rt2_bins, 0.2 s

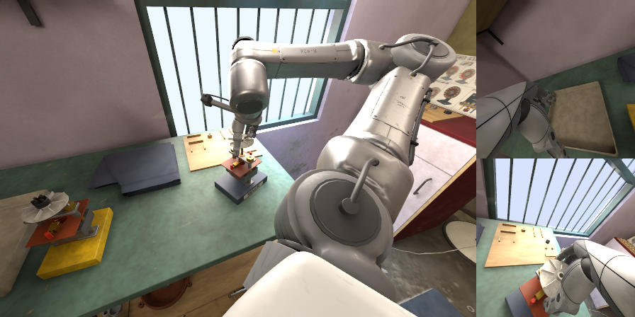R 374 -446 183, 13 7 -99, 33 -94 -2, 55, tips 12 12 134, 26 86 135, 7 80 134, -11 46 61. L 659 189 275, 0 0 -100, -100 0 0, 104, tips 9 10 133, 25 -112 135, 6 -113 135, -11 -113 131. Base. Head -54 38. Camera 105 -70 498, 46 -63 -62, -81 -59 0

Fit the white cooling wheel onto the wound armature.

0 128 123 127 128 128 128 155 128 128 128 128 128 128 128 128 128 128 128 128 128 128 128 128 128 128 0 128 128 128 128 128 128 128 128 128 128 128 128 128 128 128 128 128
